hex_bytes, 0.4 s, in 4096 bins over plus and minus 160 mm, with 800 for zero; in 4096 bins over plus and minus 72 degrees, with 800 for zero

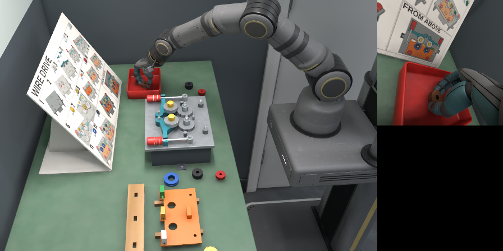R -151 745 1080, 0 100 0, -77 0 64, 22, tips 13 21 104, 19 56 105, 5 56 106. Base. Camera 1583, 0 66 76, 100 0 0

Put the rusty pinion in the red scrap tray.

8017FF80B800800800EAB800800800800800800800800800800800800
